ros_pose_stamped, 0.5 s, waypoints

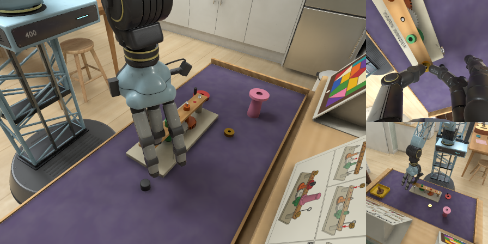R 690 -160 909, 1 0 -100, 85 -53 1, 6, tips 0 -15 173, 30 96 176, 0 14 176, -30 95 176. Camera 934 -463 1277, -35 67 -65, 87 49 4
pose: {position: {x: 0.6900, y: -0.1598, z: 0.9086}, orientation: {x: 0.873, y: 0.487, z: 0.006, w: 0.003}}
gripper: {position: 0.0062}
thumb: {thumb_x: 0.0000, thumb_y: -0.0154, thumb_z: 0.1727}
index: {index_x: 0.0303, index_y: 0.0956, index_z: 0.1762}
middle: {middle_x: 0.0000, middle_y: 0.0140, middle_z: 0.1756}
ring: {ring_x: -0.0303, ring_y: 0.0954, ring_z: 0.1762}

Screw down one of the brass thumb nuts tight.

pose: {position: {x: 0.6896, y: -0.1592, z: 0.9082}, orientation: {x: 0.875, y: 0.485, z: 0.004, w: 0.002}}
gripper: {position: 0.0368}
thumb: {thumb_x: 0.0000, thumb_y: -0.0325, thumb_z: 0.1761}
index: {index_x: 0.0303, index_y: 0.1224, index_z: 0.1589}
middle: {middle_x: 0.0000, middle_y: 0.0299, middle_z: 0.1778}
ring: {ring_x: -0.0303, ring_y: 0.1227, ring_z: 0.1589}
